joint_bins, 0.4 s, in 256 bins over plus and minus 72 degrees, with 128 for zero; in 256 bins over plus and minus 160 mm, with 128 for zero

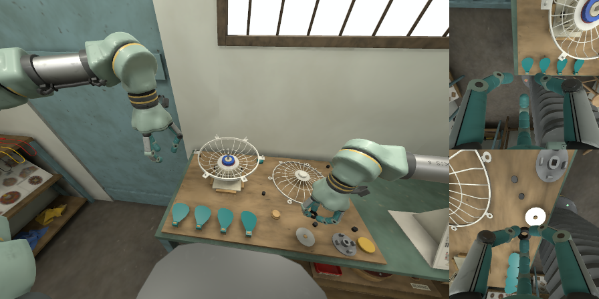R joints 104 55 -110 129 -116 92 64, 382 -242 129, 0 3 -100, -94 33 1, 17, tips 0 -16 146, 15 9 146, -14 9 146. L joints 123 49 -103 113 -103 113 -34, 425 240 299, 1 0 -100, 52 -86 1, 42, tips 0 29 146, 25 -15 146, -26 -14 146. Torso joints 349. Base. Camera 110 11 593, 76 10 -64, 13 -99 0

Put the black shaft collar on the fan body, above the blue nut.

130 104 136 109 137 133 130 5 128 128 128 128 128 128 128 128 128 128 128 128 128 128 128 128 76 128 128 128 128 128 128 128 128 128 128 128 128 128
